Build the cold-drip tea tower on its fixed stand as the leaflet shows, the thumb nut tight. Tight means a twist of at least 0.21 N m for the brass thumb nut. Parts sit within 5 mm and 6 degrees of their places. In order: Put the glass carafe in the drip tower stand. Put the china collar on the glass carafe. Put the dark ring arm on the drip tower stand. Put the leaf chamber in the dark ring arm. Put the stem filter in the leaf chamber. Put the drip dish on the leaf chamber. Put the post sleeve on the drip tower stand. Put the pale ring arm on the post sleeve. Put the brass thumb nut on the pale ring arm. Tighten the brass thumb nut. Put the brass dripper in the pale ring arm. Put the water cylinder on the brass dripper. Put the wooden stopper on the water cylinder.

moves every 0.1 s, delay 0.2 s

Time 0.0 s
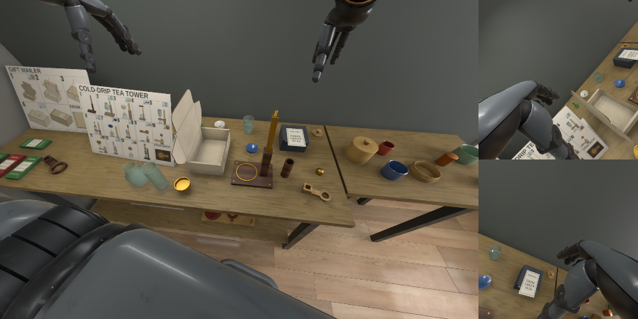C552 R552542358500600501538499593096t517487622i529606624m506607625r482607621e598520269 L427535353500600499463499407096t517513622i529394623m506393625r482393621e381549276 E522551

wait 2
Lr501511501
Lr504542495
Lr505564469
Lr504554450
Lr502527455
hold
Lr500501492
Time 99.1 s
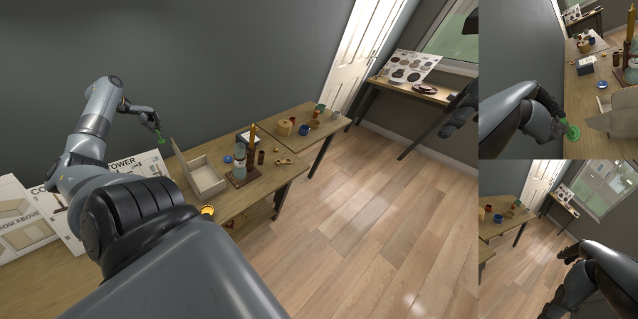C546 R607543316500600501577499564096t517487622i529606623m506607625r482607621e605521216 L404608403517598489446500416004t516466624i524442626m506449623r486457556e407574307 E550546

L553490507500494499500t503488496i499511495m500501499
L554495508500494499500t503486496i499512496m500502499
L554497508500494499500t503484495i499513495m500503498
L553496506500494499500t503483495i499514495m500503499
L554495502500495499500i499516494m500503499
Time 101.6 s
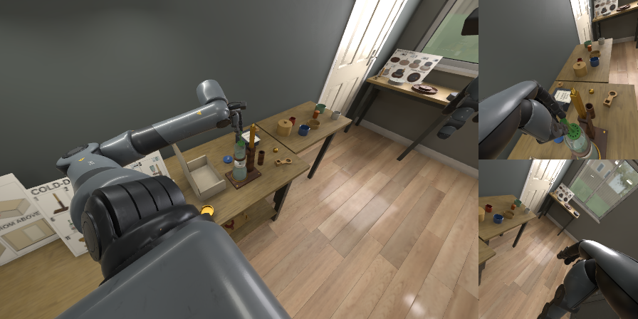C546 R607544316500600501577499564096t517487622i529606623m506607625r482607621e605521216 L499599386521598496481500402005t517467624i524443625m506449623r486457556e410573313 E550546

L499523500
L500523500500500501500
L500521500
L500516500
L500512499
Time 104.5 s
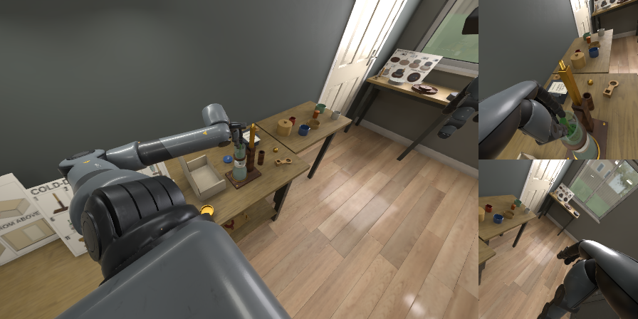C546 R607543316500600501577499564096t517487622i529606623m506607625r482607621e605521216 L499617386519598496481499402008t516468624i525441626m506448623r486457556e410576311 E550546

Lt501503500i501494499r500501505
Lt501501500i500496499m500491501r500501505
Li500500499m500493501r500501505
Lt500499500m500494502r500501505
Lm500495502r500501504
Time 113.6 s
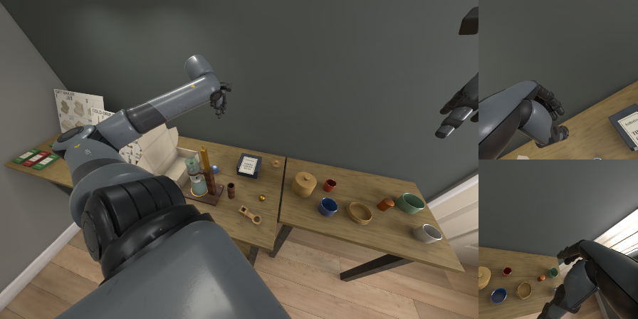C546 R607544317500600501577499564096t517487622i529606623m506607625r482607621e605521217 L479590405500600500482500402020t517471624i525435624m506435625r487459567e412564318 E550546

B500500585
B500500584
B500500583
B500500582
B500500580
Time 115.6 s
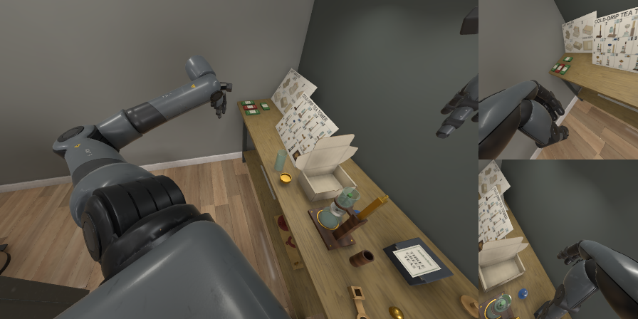C546 R607543317500600501577499564096t517487622i529606623m506607625r482607621e605521217 L479590405500600500482500402020t517471624i525435624m506435625r487459567e412564318 E550546

R501500499 B500500520
L501500499 B500500514
R501500498 L502500499 B500500509
B500500504
L501499500
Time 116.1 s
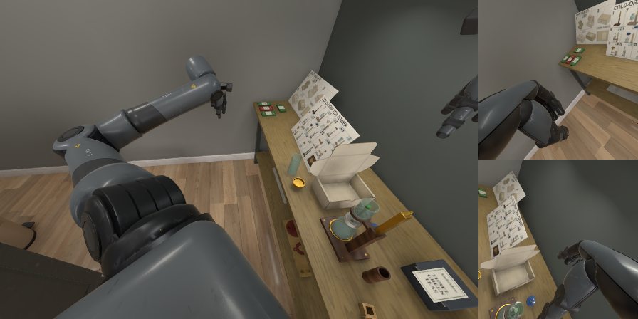C546 R607543317500600501577499564096t517487622i529606623m506607625r482607621e605521217 L480590405500600500482500402020t517471624i525435624m506435625r487459567e412564318 E550546

hold
hold
hold
E489500
E465500
E432500
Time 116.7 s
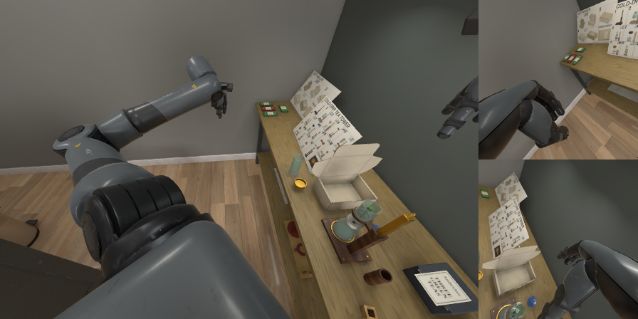C546 R607544317500600501577499564096t517487622i529606623m506607625r482607621e605521217 L480590405500600500482500402020t517471624i525435624m506435625r487459567e412564318 E550546

E400500
E377500
E367500
E373500
E393500
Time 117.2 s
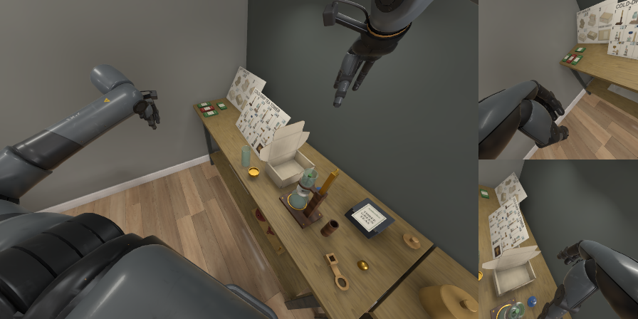C546 R557544355500600501541499591096t517487622i529606623m506607625r482607621e599521264 L403590378500600500527500404020t517471624i525435624m506435625r487459567e381564270 E524546

E425500
hold
L500500499
hold
hold
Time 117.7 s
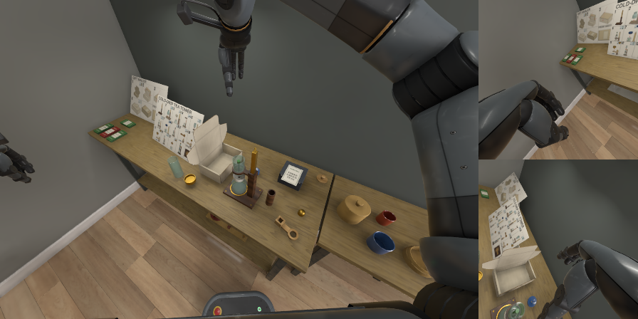C546 R493544366499600501495499600096t517487622i529606623m506607625r482607621e572521305 L346590318500600500568500427020t517471624i525435624m506435625r487459567e374564212 E497546

hold
R500500500
hold
R499500500
R497501499500499501500
R494503497499499504500
R489505495497498508500e503502500
R485507493496498511500e505501499 L501499501
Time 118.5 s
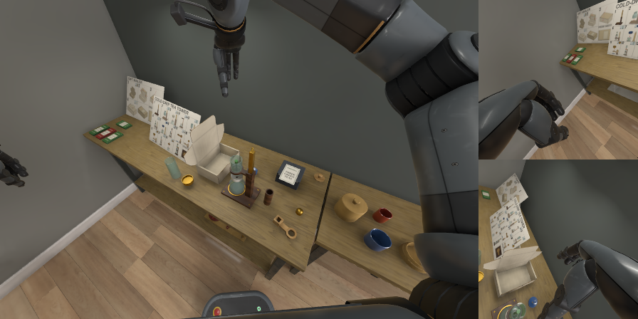C546 R490544366498600501493499600096t517487622i529606623m506607625r482607621e571522306 L345590316500600500569500427020t517471624i525435624m506435625r487459567e375564210 E496546

R481508491495498513500e505503500
R477508488493497517500e505506501 L500500500
R472507485490498521500e506507501
R470504483488499524500e507508501
R469500482485501527500e508508500
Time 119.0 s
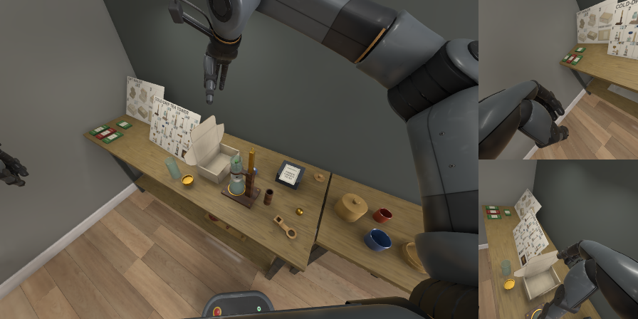C546 R479548361473596490488507599096t517487622i529606623m506607625r482607621e573523306 L345590316500600500569500427020t517471624i525435624m506435625r487459567e375563210 E496546

R469496481482503530500e509509500
R470490483479505532500e510510500
R474485487476508534500e512511499
R480479495473512536500e512512499
R487476505469516537500e512514499
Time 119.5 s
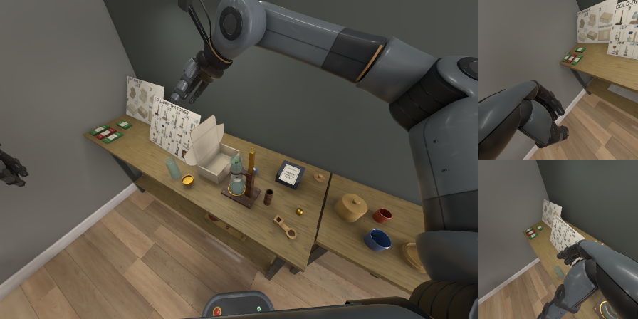C546 R460544350427560466482531593096t517487622i529606623m506607625r482607621e577528306 L345590316500600500569500427020t517471624i525435624m506435625r487459567e375564210 E496546

R496476517465519537500e512513498
R507479531463523537500e513513497
R518487544461527536500e513513497
R529495554458530536500e513514497
R537501561456533538500e508515499
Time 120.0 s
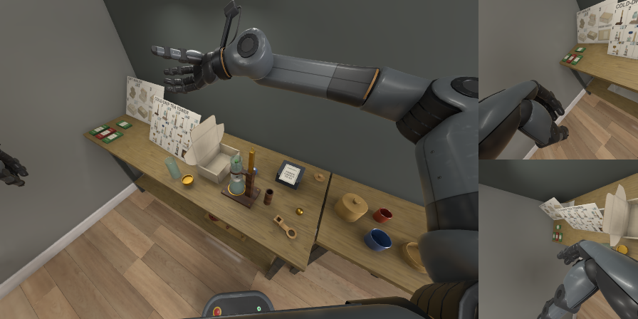C546 R456529360403479487476569568096t517487622i529606623m506607625r482607621e584534305 L345590316500600500569500427020t517471624i525435624m506435625r487459567e375564210 E496546

R541500562455534542500e503516501
R542495559454533546500e494515505
R539488550456530551500e488512507
R534490539458527554500e485514508 L499500499
R531496530460525554500e481516509
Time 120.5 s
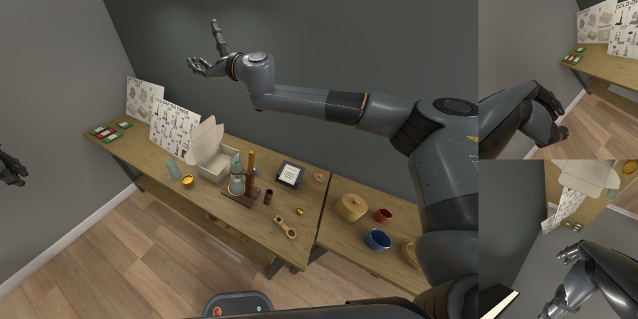C546 R479525395459444572439575524096t517487622i529606623m506607625r482607621e586542305 L345590316500600500569500427020t517471624i525435624m506435625r487459567e374564210 E496546

R529506523462523553500e483515508
R528517517463523551500e483514507
R528527511463524549500e485515505 L501500501
R527536505463524546500e490516502
R527545499462524543500e495517500
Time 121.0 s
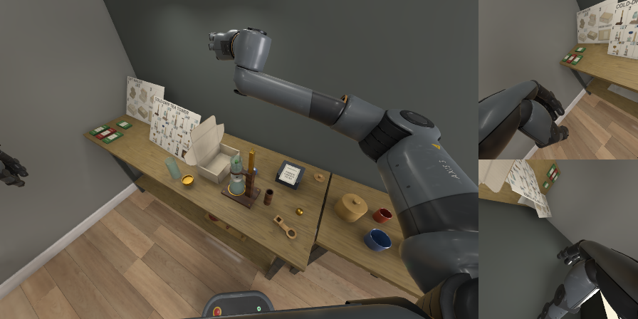C546 R499531410530509595405507530096t517487622i529606623m506607625r482607621e577550310 L345590316500600500569500427020t517471624i525435624m506435625r487459567e375564210 E496546

R527549492461523539500e500517498
R525548487464520533500e503516498
R522542485468517526500
R518535484472514521500
R513528483476511517500
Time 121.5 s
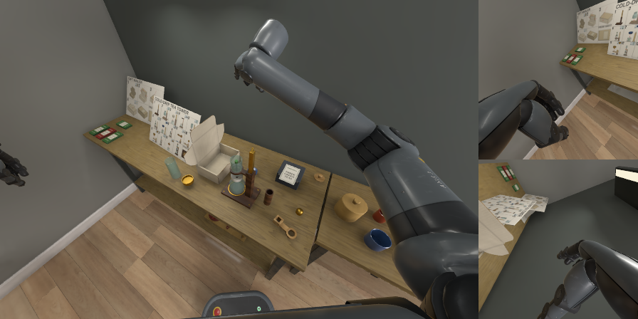C546 R513559404525586545435480573096t517487622i529606623m506607625r482607621e575559310 L345590316500600500569500427020t517471624i525435624m506435625r487459567e375563210 E496546

R510522484480509513500
R507516487484507510500 L500500499
R505512490488505507500
R504508493492503504500
R502503497496502502500
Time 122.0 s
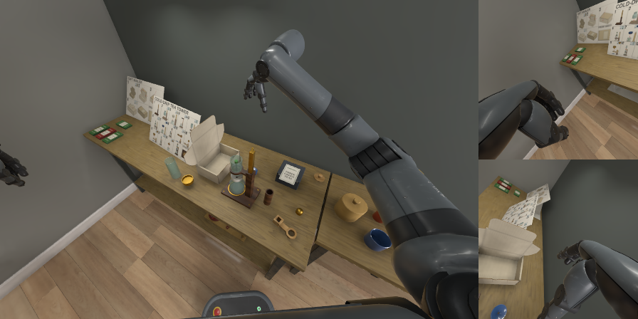C546 R518573395503600505453497588096t517487622i529606623m506607625r482607621e578565308 L345590316500600500569500427020t517471624i525435624m506435625r487459567e375564210 E496546

hold
hold
hold
R501500500r500495501
Rr502473499
Rr505441478
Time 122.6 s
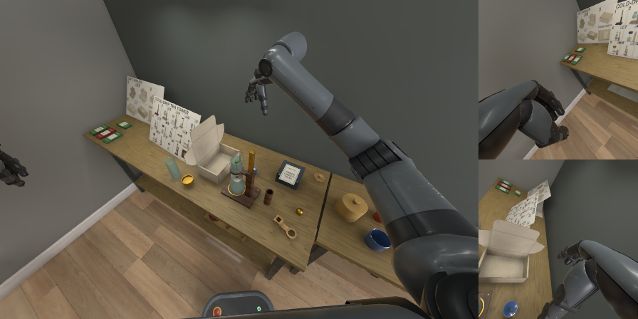C546 R519574393500600500455500589096t517487622i529606623m506607625r482607621e578566307 L345590316500600500569500427020t517471624i525435624m506435625r487459567e375564210 E496546

Rr504440453
Rr502462448
hold
hold
Rr500500496
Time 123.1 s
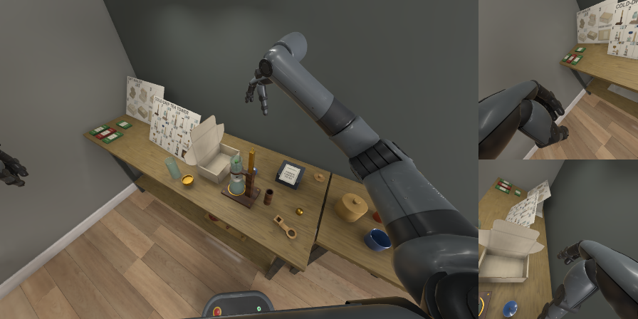C546 R519574393500600500455500589096t517487622i529606623m506607625r487540574e578566307 L345590316500600500569500427020t517471624i525435624m506435625r487459567e375564210 E496546

R500504500t500504501i500496501m500496500
R501516500500499501500m500495500e505506497
R501529500499498503500t500504501i500496501m500495500
R502540501498498504500t500505501i499495500m500495500
R502547501498498504500t500505501m500495500
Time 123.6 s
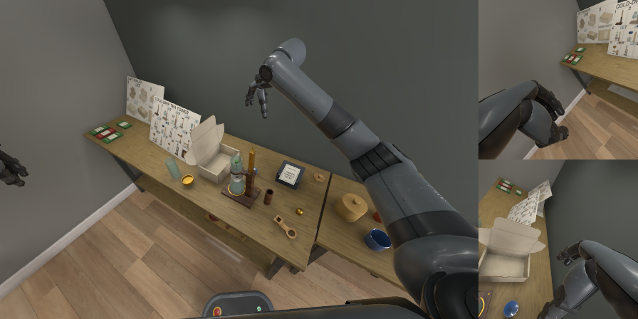C546 R519579393499600500454500589096t517491623i529602625m506603625r487540567e579567307 L345590316500600500569500427020t517471624i525435624m506435625r487459567e375564210 E496546

R503552501498497504500t500509502i500497501m500497501
R502553501498497504500t500502500i500499500m500499500
R502554501498498504500t500504501i500497501m500498500
R502553501498498504500t500510501i499493501m500494500r500500497
R503553502498497504500t500499500i500501500m500499500r500501500
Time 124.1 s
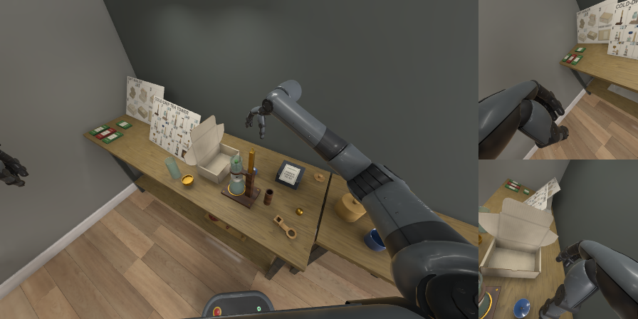C546 R520606394491600495450500587084t517498624i528597625m506598625r487540567e581579302 L345590316500600500569500427020t517471624i525435624m506435625r487459567e375564210 E496546

R502553502498497504500t500496499i500502499r500500501
R502554501498497504500
R502552501498497504500
R502548501498498503500
R501543501499498503500
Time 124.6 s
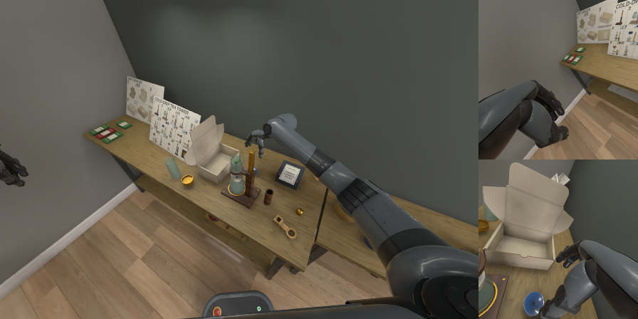C546 R521637395484598490445500583084t517497624i528597625m506597625r487540567e577589298 L345590316500600500569500427020t517471624i525435624m506435625r487459567e375564210 E496546

R501537501499498502500
R502530501499499501500
R501523501
R501516500500500501500
hold
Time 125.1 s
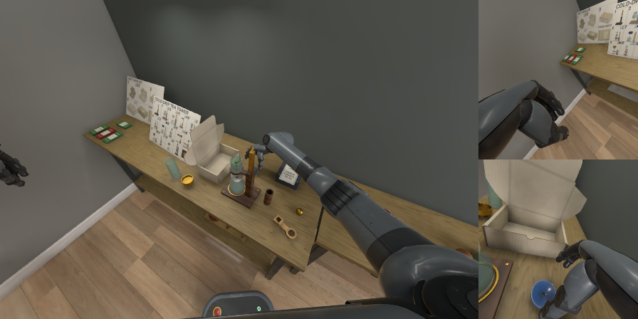C546 R521658395480597486442500582085t517496624i528597625m506597625r487540567e568592299 L345590316500600500569500427020t517471624i525435624m506435625r487459567e375564210 E496546

R501501500
R501500500
hold
R501503500t500504500i500495500m500496500
R503513499t500505500
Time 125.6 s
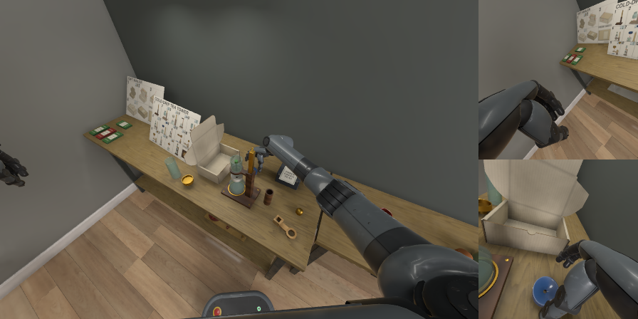C546 R522661395480597486442500582085t517496624i528597625m506597625r487540567e565592299 L345590316500600500569500427020t517471624i525435624m506435625r487459567e375564210 E496546

R503520498500500499500m500495500
R500522497t500501500m500499500
R497519497t500509501i500495501m500495500r500500498
R497514498t500501500i500499500m500499500r500500499 L500500500
R498510499t500507500i500496500m500496499r500500499
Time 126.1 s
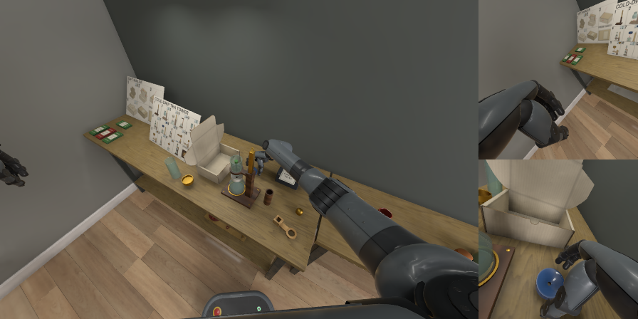C546 R522669394480597486442500582075t517500624i528592625m506592625r487540567e560592300 L345590316500600500569500427020t517471624i525435624m506435625r487459567e374564210 E496546

Rt500497499i500502500m500501500r500500501
Ri500502500m500502500
hold
hold
Rt500505500i500497500m500495500
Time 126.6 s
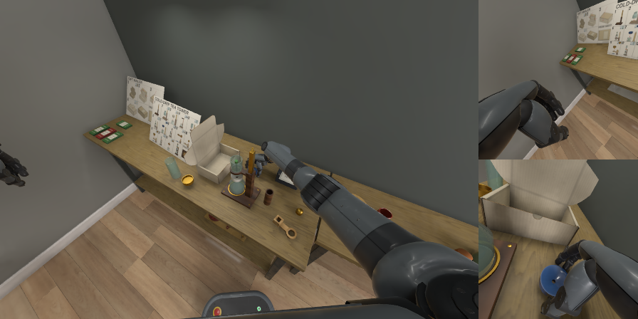C546 R521673394480597486442500582071t517503624i528591625m506590624r487540567e555590302 L345590316500600500569500427020t517471624i525435624m506435625r487459567e375564210 E496546

Rt500506500i500496500
hold
Rt500505500i500496500m500495500
Rt500505500i500496500m500495500
Rt500505500i500496500m500495500
Rt500504500i500496500m500495500
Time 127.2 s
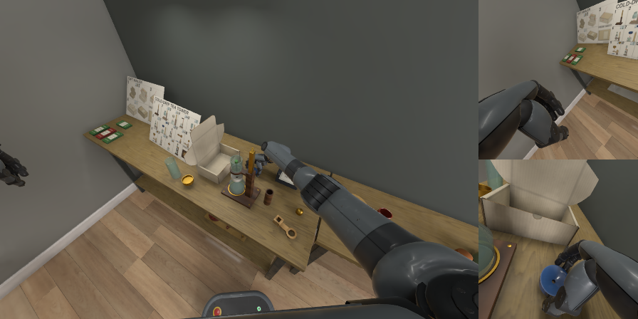C546 R521673394480597486442500582062t517508623i527587625m506586624r487540567e555590302 L345590316500600500569500427020t517471624i525435624m506435625r487459567e375564210 E496546

Rt500504500i500496500m500495500
Rt500499500i500495500
Ri500501500m500500501
Rt500506500i500498500m500498500r500500499
Rt501515499i500496500m500496500r500500497
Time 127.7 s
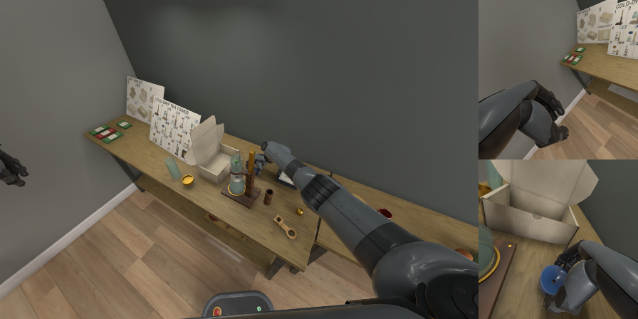C546 R521673394480597486442500582054t517511624i527582625m506580624r487540567e555590302 L345590316500600500569500427020t517471624i525435624m506435625r487459567e375564210 E496546

Rt501521497i499491499m500493498
Rt501518497m500492498r500500497
Rt501518497i499489499m500490498r500500497
Rr500500497
Rr500500497
Rr500500497
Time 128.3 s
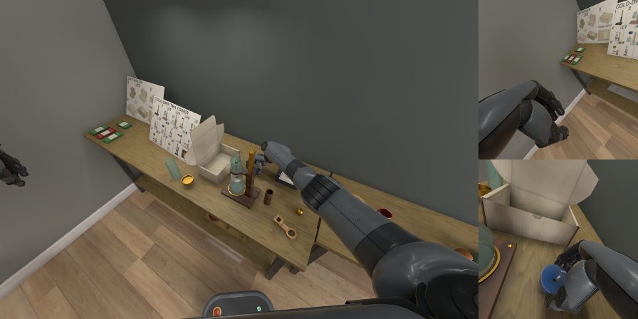C546 R521673394480597486442500582051t517515623i527583625m506581624r487540563e555590302 L345590316500600500569500427020t517471624i525435624m506435625r487459567e375564210 E496546

hold
R500496500r500501497
R500485500500498500500
R500471500500495500500
R500458500500490501500e524493502
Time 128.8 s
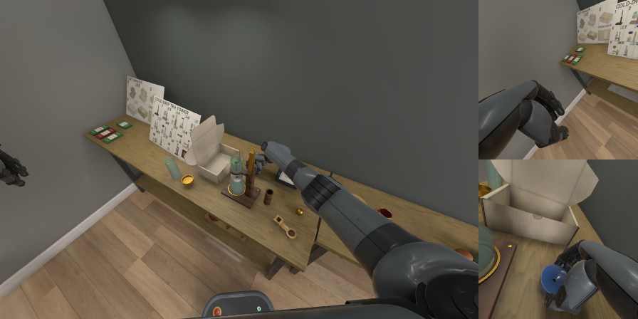C546 R521672394481597486442500581050t517515623i527582625m506580624r487540559e556591301 L345590316500600500569500427020t517471624i525435624m506435625r487459567e375564210 E496546

R500451500500486501500t502518497r500501499
R499447501499484500500 L499500499
R498445501499484500500
R498443501500483501500
R498444500500483501500
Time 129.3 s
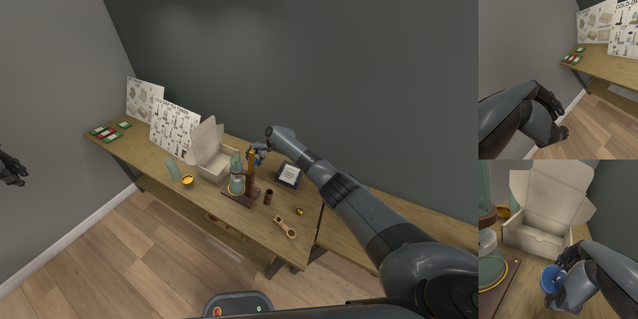C546 R521650394484597482427500568050t517514623i527582625m506580624r487542557e566587303 L345590316500600500569500427020t517471624i525435624m506435625r487459567e374564210 E496546

R497444498499483501500
R493446492499483500500
R485451484500484500500 L500500500
R479458476500484501500e508492501 L501500500
R473469468499483501500
